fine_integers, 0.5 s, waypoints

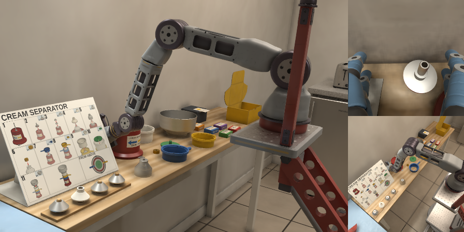R 919 116 43, 82 0 -57, 0 -100 0, 126, tips 18 -74 147, 18 74 147, -18 74 147, -18 -74 147. Base. Camera -212 1382 624, 49 -84 -25, -85 -52 8
91933,11635,4256,27827,-21,14536,12610,1842,-7421,14667,1842,7419,14700,-1842,7418,14700,-1842,-7419,14700,0,0,0

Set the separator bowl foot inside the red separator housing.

92058,11625,3106,27825,-15,14546,12414,1842,-6871,14667,1842,6868,14700,-1842,6868,14700,-1842,-6869,14700,-1,-7,0
